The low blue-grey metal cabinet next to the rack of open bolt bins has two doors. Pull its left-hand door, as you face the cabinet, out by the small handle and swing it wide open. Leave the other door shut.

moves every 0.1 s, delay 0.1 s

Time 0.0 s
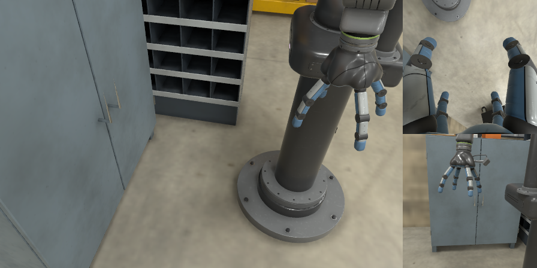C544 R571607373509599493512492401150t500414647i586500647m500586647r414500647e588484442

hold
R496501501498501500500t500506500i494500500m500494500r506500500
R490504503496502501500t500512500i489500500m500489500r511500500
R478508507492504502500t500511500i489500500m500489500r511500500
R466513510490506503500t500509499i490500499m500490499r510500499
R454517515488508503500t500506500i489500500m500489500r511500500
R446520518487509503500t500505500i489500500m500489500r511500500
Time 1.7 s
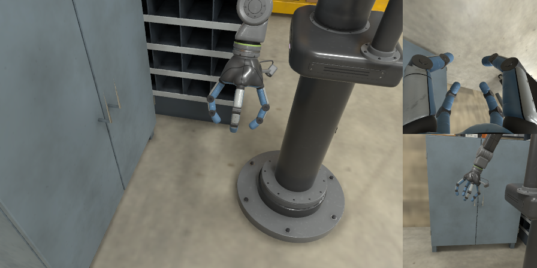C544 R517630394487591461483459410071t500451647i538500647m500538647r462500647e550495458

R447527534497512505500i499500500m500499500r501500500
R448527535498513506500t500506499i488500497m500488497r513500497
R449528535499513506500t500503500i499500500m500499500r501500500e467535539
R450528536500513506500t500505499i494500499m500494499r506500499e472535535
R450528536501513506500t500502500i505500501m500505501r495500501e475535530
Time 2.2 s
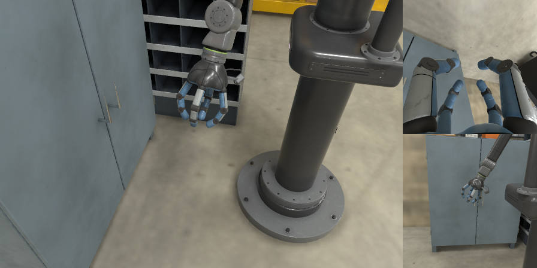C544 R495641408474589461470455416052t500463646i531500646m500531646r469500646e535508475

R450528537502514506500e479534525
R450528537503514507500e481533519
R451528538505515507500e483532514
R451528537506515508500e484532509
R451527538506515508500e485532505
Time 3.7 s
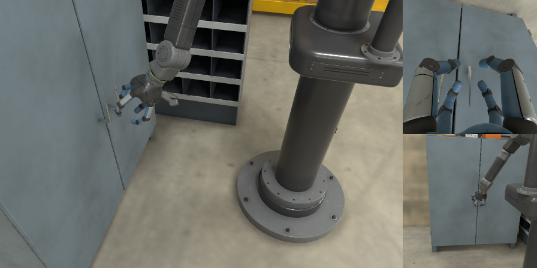C544 R444667445440580500443457430054t500465646i535500646m500535646r465500647e519540477

R500500500
hold
R498500500t500503500i497500500m500497500r503500500
R488500500t500504500i495500500m500495500r505500500
R476500500t500504500
R466502499t500504500i495500500m500495500r505500500
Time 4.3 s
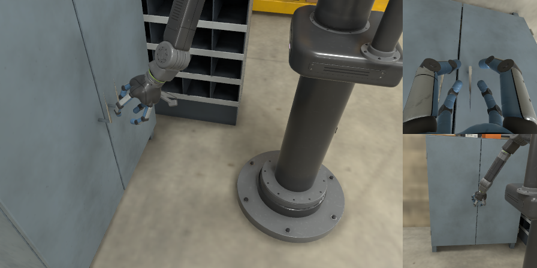C544 R443667445440580501442458430049t500468646i532500647m500532647r468500647e519540475

R463504500t500504500i495500500m500495500r505500500
R466504500t500504500i495500500m500495500r505500500e496517483
R471503500t500504500i495500500m500495500r505500500
R478501500t500504500i495500500m500495500r505500500
R483501500t500504500i495500500m500495500r505500500
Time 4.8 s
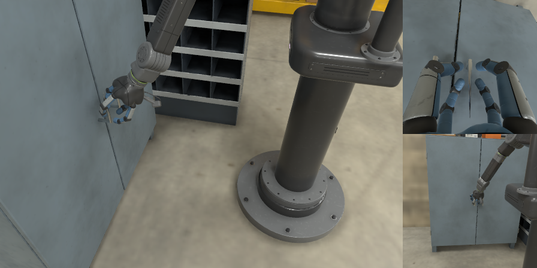C544 R429668445440580501442458430036t500474646i525500647m500525647r475500647e518546468

R488500500t500504500i495500500m500495500r505500500
R491500500t500504500i495500500m500495500r505500500
R494500499t500504500i495500500m500495500r505500500
R496500500t500504500i495500500m500495500r505500500
Rt500504500i495500500m500495500r505500500
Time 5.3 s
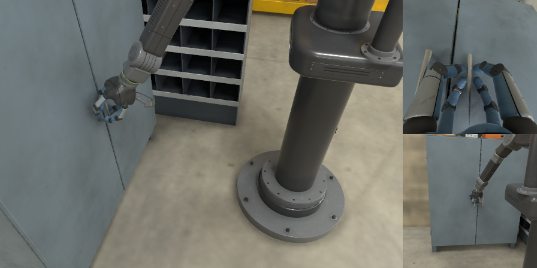C544 R425668445440580501442458430023t500480646i519500647m500519647r482500647e517548466

Rt500504500i495500500m500495500r505500500
Rt500504501i495500500m500495500r506500500
Rt500504501i494500500m500494500r506500500
Rt500505500i494500500m500494500r506500500
Rt500506499i494500499m500494499r506500499
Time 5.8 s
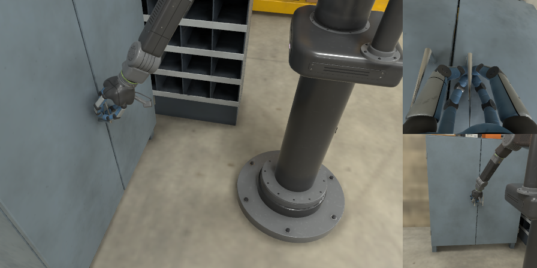C544 R424668445440580501442458430010t500485647i512500647m500512647r489500647e517548466

R501500500t500507499i493500499m500494499r506500499
R502500499500501501500m500494499
R505500498500503501500t500507499
R509500497500505501500t500504498m500495498
R516500494500508501500t500514492i480499488m500480488r519500489
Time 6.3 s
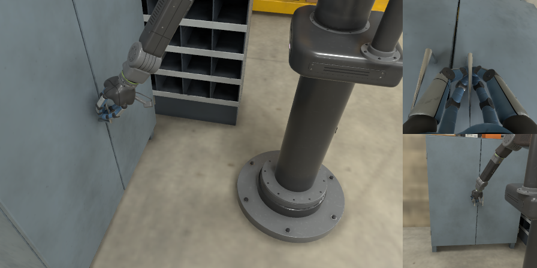C544 R425668445439579502442457431004t500489649i510501649m500509649r491500648e517548466

R526501490500510502500t500523485i467499477m500467477r532500478
R540501482500512502500t500529480i460498467m500461468r538500469
R553500476500512502500i461498468m500462469
R559500469500509501500t500527481i462499469r536501470e504484489
R563500466e504485488
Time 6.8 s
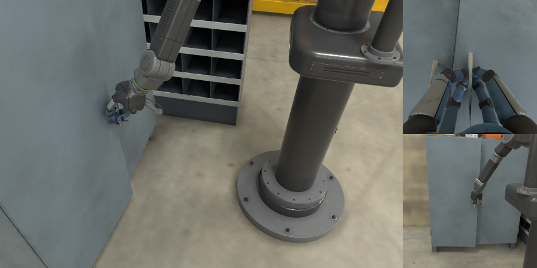C544 R438668440438578511434456440000t500492647i507500647m499507647r494499647e518543463

R561500462500502499500e505487485
R559500458500500499500e505490481
R557500455t500523485i468500475m501467475r532501475
R554500452500501500500t500517490i475500484m501475484r524501484
R552500449500503500500t500513493i480500488m501480488r519501488
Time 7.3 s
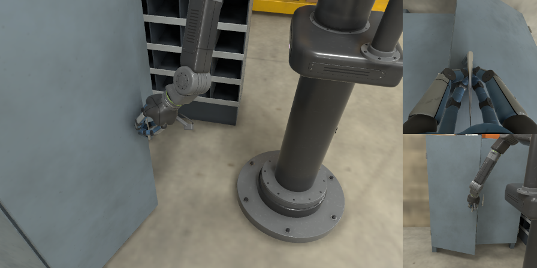C544 R462668424439578512432456442000t500492647i507500647m499507647r494499647e520539456

R549500447500505500500
R546500444500508500500e509512461
R543500442500510500500t500514492e510517459
R539500439500512500500e512522457
R536500437500513500500e515525455
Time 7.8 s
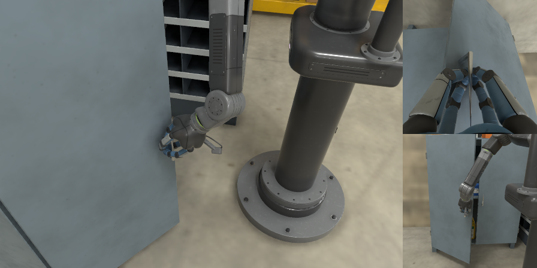C544 R481668402440578518427455448001t500491647i507500648m499508648r493499647e524544440

R532500435501513501500e519529453
R529500433501512501500
R525500431501509502500
R521500430501506503500
R517501434502502504500
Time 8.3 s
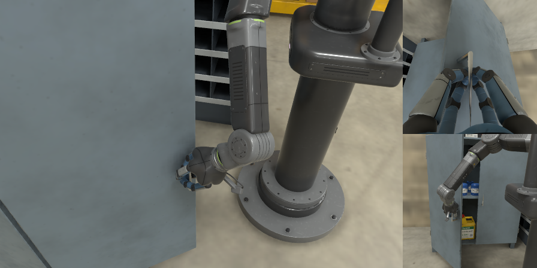C544 R493668376442577528420455460001t500491647i507500648m499508648r493499647e533556420

R512501440502498506500t500515491i478500486m501478486r522501486
R508501451503496506500t500518489i474500483m501474483r525501483
R505500462503495507500t500520487i471499479m501471479r528501480
R503500475502495505500t500522486i468499476m501468476r531501477
Rt500524484i465499473m501465473r534500474
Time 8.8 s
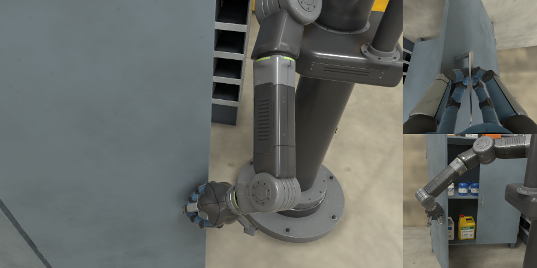C544 R497668354436571530424451457000t500492647i507501648m499508648r493500647e547569407

Rt500526482i463499469m501463469r537500470
R501500498500499501500
R501500499
hold
hold
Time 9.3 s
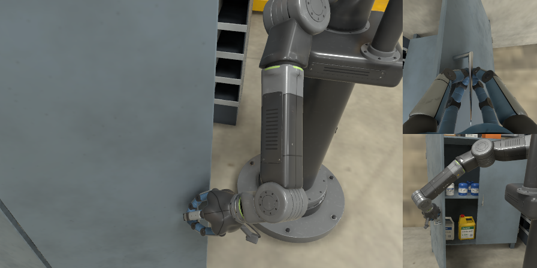C544 R497668352434569529427449455000t500492647i506501647m499507648r494500647e548570406

R501500500t500524483i465499471m501464471r536500471
R502501499t500513489i478499482m501477482r523500482
R506501496500499499500t500494497i503499495m501502495r497500495
R512501493t500480501i520499500m501519499r480500500
R524500489499497498500t500483501i520499500
R535499486499495497500t500486502i518497502
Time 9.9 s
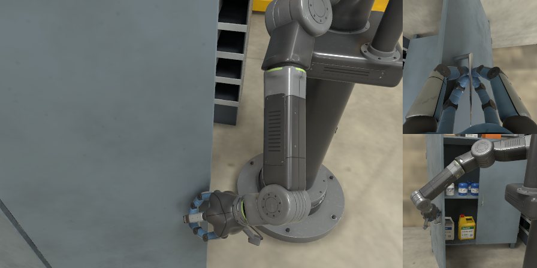C544 R500668350434570529426450455026t500477647i520502646m500519646r481499646e550570405

R542496489498489496500t500495500i510498500r492501501
R546494496498484494500t500499500i503500500
R544492511498480492500
R539490525498478491500m500501500
R528488540499478491500i499500500
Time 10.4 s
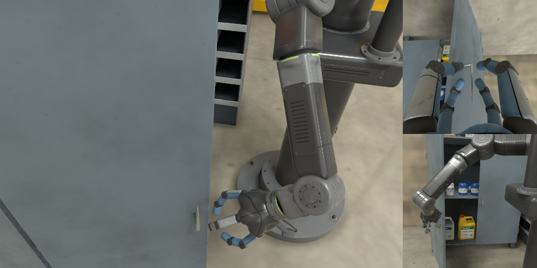C544 R517666349436576513434454441038t500473647i528500646m500527647r473500647e546557408

R517487551499477492500e468448541
R503486559500477492500
R491486561500477493500
R478486559501477493500
R467487554502477494500
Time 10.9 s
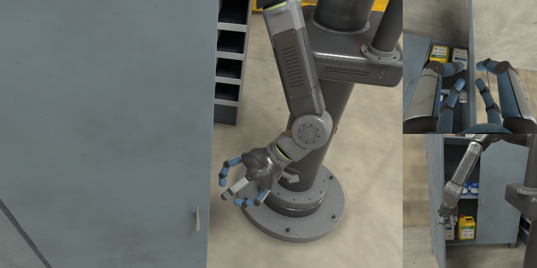C544 R519661370443582492451459423038t500473647i527500646m500527647r473500647e534536426

R455487543502477495500e484466556
R447488530502476496500
R446491515501476498500
R450493501501476499500
R460496484500480500500
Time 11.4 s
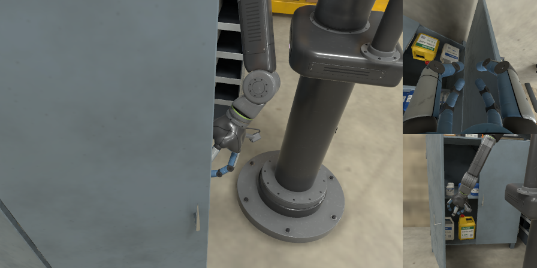C544 R500656382453585477478463410038t500473647i527500646m500527647r473500647e529525444

R471496467500485500500e502504490
R490498451499491501500
R505499441
R513500433499499502500
R512500432499500502500e516519456
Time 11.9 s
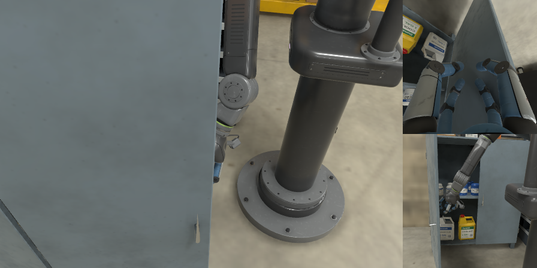C544 R495656363456584470491462408038t500473647i527500646m500527647r473500647e532528435

R507500431e515524459
R502500432499500502500e513528463
R499500436
R497500442498500502500
R496500452
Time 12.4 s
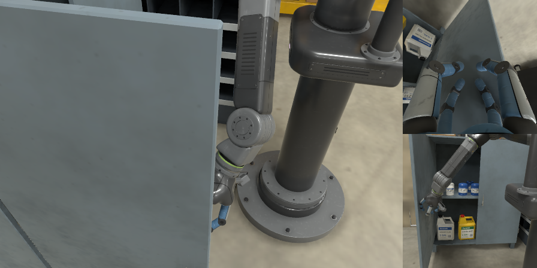C544 R496656337454583469491461408038t500473647i527500646m500527647r473500647e537539420

R495500460
R495500469
R495500477
R497500486
hold
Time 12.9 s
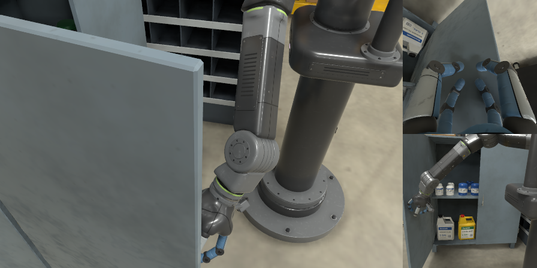C544 R494656324453582468492460409038t500473647i527500646m500527647r473500647e540548414

hold
hold
hold
R507496507t500498500i502500500m500502500r498500500
R515491516t500492500i507500500m500508500r492500500
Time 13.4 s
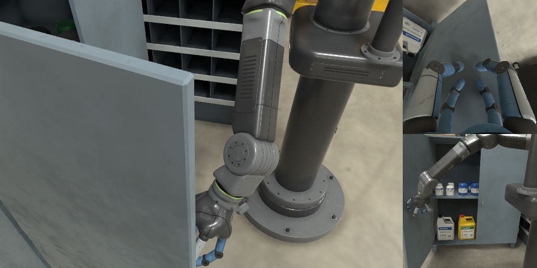C544 R494656324453582468492460409039t500473647i528500646m500527647r473500647e540548414

R527484529501500499500t500487500i513500500m500513500r487500500
R536479539502500498500t500483500i517500500m500517500r483500500
R543476545502500497500t500482500i519500500m500518500r481500500
R544475547502500497500t500482500i519500500m500519500r481500500
R539478541t500482500i519500500m500519500r481500500
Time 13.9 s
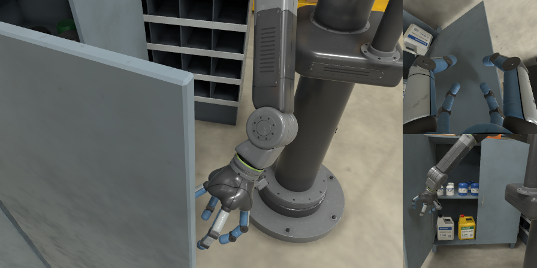C544 R508648338455584469491461408083t500449647i549500647m500549647r451500647e541529421

R530483533502500498500i514500500m500514500
R519490521
hold
hold
hold
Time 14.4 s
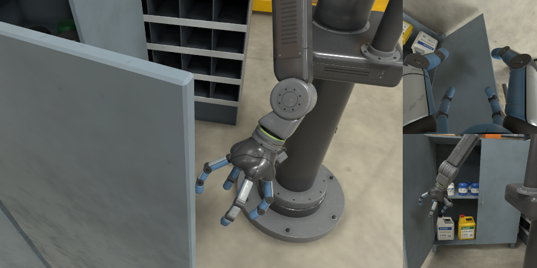C544 R516643347456585470491463408109t500437647i563500647m500562647r438500647e543520425

hold
hold
Rr499500500
hold
hold
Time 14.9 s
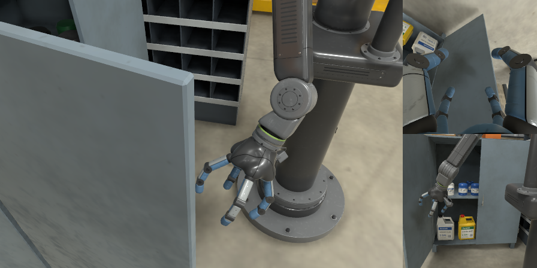C544 R516643347456585470491463408109t500437647i563500647m500562647r438500647e543520425

hold
hold
hold
hold
hold
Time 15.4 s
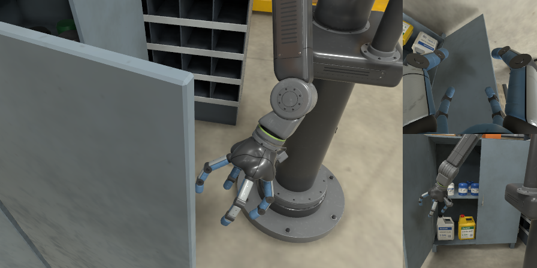C544 R516643347456585470491463408109t500437647i563500647m500562647r438500647e543520425

done
